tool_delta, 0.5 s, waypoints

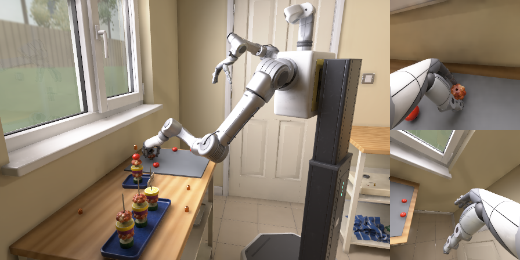R 165 107 1566, 0 100 0, -73 0 69, 104, tips 9 -10 133, 25 112 135, 7 113 135, -11 113 131. L -256 498 1337, -14 91 40, 94 0 33, 29, tips 13 -16 134, 16 -76 136, 7 -47 80, -11 -43 71. Base. Camera 536, 0 26 97, 100 1 0

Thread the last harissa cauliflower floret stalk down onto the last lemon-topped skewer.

R500500500 L505499469500500500482t501485498i501513497m500500494r500500495 B500500500
